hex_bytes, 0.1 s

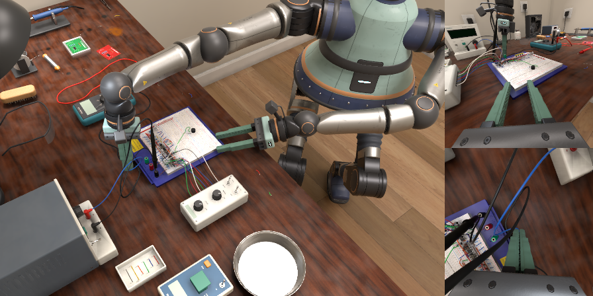R -221 804 605, -2 98 -19, -100 -3 -9, 1. L 16 797 682, -96 28 -5, -6 0 100, 36. Camera 817, 2 77 64, 100 -2 0

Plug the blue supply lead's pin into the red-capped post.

8048007F4800800800FB58008008008008008008CF
